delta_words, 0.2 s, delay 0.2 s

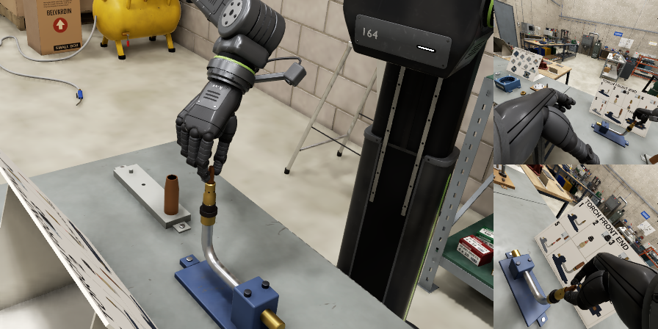R -15 377 638, 0 100 0, -52 0 -85, 5, tips 14 27 105, 13 51 105, 6 38 61, -8 33 55, -18 33 49. L 401 169 629, -75 63 18, 19 -6 98, 81, tips 13 10 103, 18 -89 104, 3 -89 105, -11 -90 102, -24 -88 86. Base. Camera 570, 4 49 87, 100 -9 0

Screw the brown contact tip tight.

R left 1 close 5t490505500i510495500m500500500r500500499l500500500 L left 1 B500500500
